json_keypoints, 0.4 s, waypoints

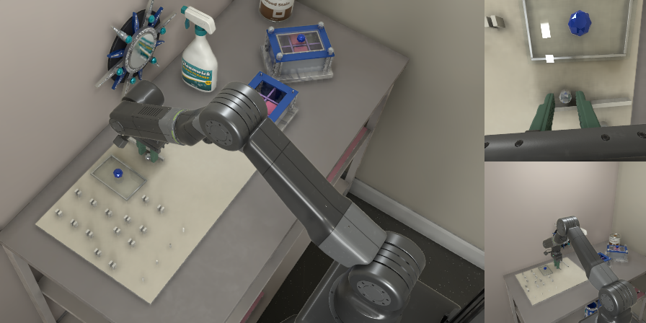R 731 -58 32, 0 0 -100, 100 0 0, 30. Base. Camera 78 642 1445, 26 -49 -83, -82 -57 8
{"arm": {"points": [730.8, -57.9, 151.8, 705.5, -57.7, 31.9, 755.5, -57.5, 31.8]}, "base": [0.0, 0.0, 0.000]}

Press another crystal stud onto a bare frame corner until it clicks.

{"arm": {"points": [731.4, -57.6, 143.3, 706.3, -57.4, 23.3, 756.3, -57.2, 23.3]}}
